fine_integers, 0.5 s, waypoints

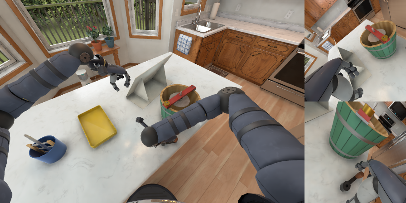R 386 -77 72, 0 0 -100, 61 -79 0, 96, tips 15 -11 123, 24 106 124, 6 106 125, -10 40 66, -22 40 59. L 569 134 293, 0 0 -100, -64 77 0, 34, tips 15 -23 124, 23 -71 126, 6 -71 126, -10 -40 67, -22 -39 60. Base. Head -2 48. Camera 129 -3 663, 67 -2 -74, -4 -100 0
38641,-7675,7197,29744,10097,-24,9600,1492,-1138,12327,2379,10600,12393,614,10597,12511,-1026,4029,6581,-2182,3953,5924,56884,13377,29318,-10718,29521,17,3366,1505,-2262,12445,2326,-7145,12582,604,-7111,12552,-1010,-4021,6652,-2170,-3871,6002,0,0,0,-369,8371

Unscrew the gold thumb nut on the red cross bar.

41342,-8068,15841,30233,8593,-17,5546,1497,1264,12448,2371,7793,12505,613,8216,12517,-1032,4029,6523,-2157,3956,5938,56879,13354,29324,-10718,29520,19,3426,1517,-2232,12450,2324,-7165,12586,602,-7174,12530,-1014,-4022,6659,-2108,-3866,5939,34,0,4,-371,8371
